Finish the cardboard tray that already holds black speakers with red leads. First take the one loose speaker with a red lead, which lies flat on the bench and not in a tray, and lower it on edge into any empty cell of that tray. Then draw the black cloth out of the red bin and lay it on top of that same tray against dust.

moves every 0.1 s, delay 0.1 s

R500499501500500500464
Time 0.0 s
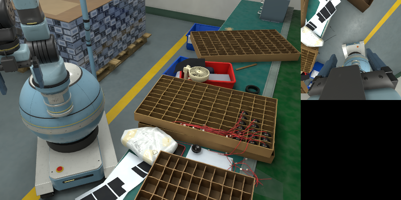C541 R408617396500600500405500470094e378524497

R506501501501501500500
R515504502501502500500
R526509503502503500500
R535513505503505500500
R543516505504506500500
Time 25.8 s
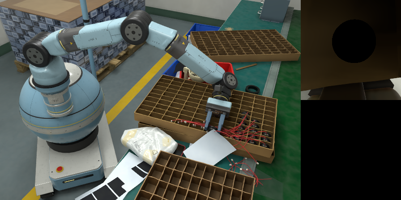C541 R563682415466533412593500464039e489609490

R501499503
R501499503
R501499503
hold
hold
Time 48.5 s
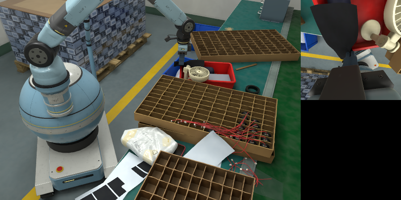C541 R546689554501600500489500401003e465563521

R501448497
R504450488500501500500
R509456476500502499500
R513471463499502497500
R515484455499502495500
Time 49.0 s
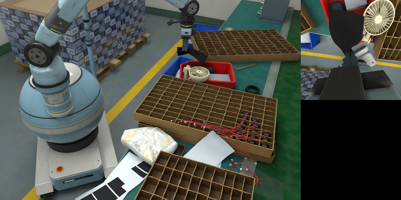C541 R549664546502600500487500401003e456554517

R517495450499503495500
R518498449498503495500
R518500449498503495500
R517499449499503495500
R517500448499503495500
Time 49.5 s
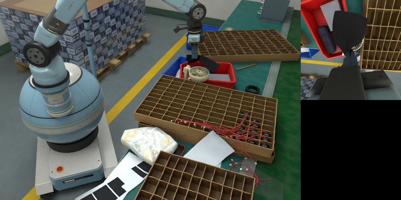C541 R559662519511599497482499402003e454553507

R517500449499502494500
R517500449498502494500
R518499449498503494500
R518499449499503495500
R517499448499503495500
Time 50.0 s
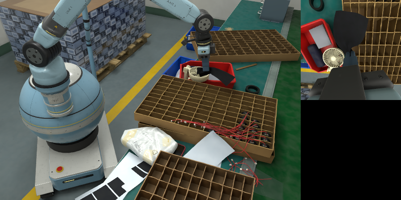C541 R569663491521598494477499403003e456556496

R517500449498503495500
R517499449498503494500
R518501449499502494500
R517502449499503495500
R517507451499504496500
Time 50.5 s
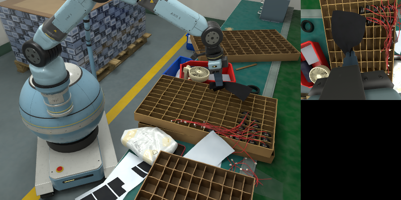C541 R579663463530595491472500404003e460563484

R517511452499504496500
R517516453498504496500
R515519457498504497500
R507523469499503498500
R499525482
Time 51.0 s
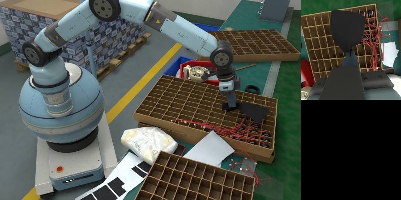C541 R588672438534593487465499406003e467576473

R495520493
R494514498
R495507501
hold
hold
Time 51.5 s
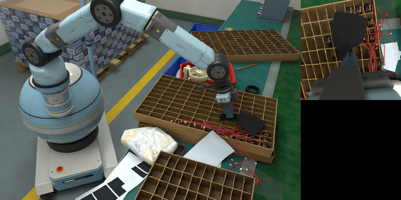C541 R586681435535593486464500407003e468580470

hold
hold
hold
R500499500500501500540
R500499500500501500540
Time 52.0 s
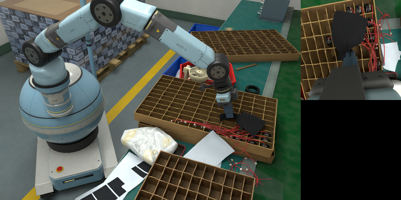C541 R586681435535593486464500407003e468580470

R500498501500500500540
R500498501500500500538
hold
hold
hold
